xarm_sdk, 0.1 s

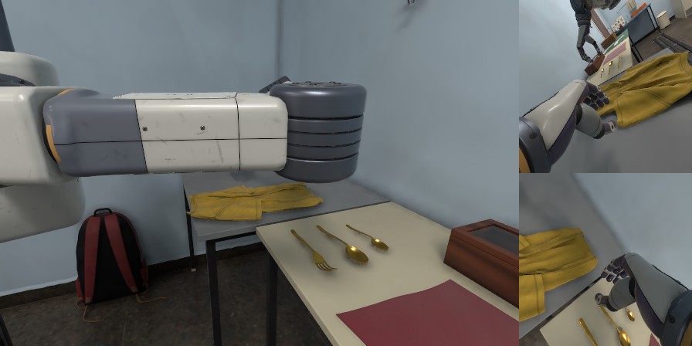R 622 -107 929, 0 0 -100, 98 21 0, 34, tips 15 22 124, 21 71 125, 4 71 125, -12 72 122, -28 73 109. L 614 214 860, 1 -40 -92, -3 92 -40, 37, tips 15 -22 124, 21 -73 125, 4 -74 125, -13 -74 121, -27 -76 109. Camera 144 -613 1142, 54 78 -31, 82 -57 0
right.set_servo_cartesian([621.6, -106.5, 928.6, 179.9, -0.1, 102.3])
right.set_gripper_position(301)
right.move_thumb(15.1, 22.0, 124.2)
right.move_index(21.1, 71.2, 125.2)
right.move_middle(4.2, 70.6, 125.4)
right.move_ring(-12.5, 71.6, 121.7)
right.move_little(-27.8, 73.1, 109.0)
left.set_servo_cartesian([613.8, 214.2, 859.7, -156.4, -0.2, -178.1])
left.set_gripper_position(324)
left.move_thumb(15.1, -21.9, 123.9)
left.move_index(21.0, -72.9, 125.2)
left.move_middle(3.9, -74.1, 124.9)
left.move_ring(-12.8, -73.9, 121.2)
left.move_little(-27.3, -75.8, 109.0)

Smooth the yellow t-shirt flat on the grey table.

right.set_servo_cartesian([607.3, -97.5, 920.0, 179.9, -0.2, 106.3])
right.set_gripper_position(205)
right.move_thumb(15.6, 28.4, 123.2)
right.move_index(21.1, 67.8, 124.8)
right.move_middle(4.2, 69.6, 124.9)
right.move_ring(-12.5, 70.6, 121.7)
right.move_little(-27.8, 72.8, 109.0)
left.set_servo_cartesian([612.7, 211.6, 857.3, -158.4, -0.2, -178.6])
left.set_gripper_position(337)
left.move_thumb(15.2, -20.3, 123.8)
left.move_index(21.0, -73.7, 125.0)
left.move_middle(3.9, -74.6, 124.9)
left.move_ring(-12.8, -73.7, 121.2)
left.move_little(-27.2, -75.6, 109.0)
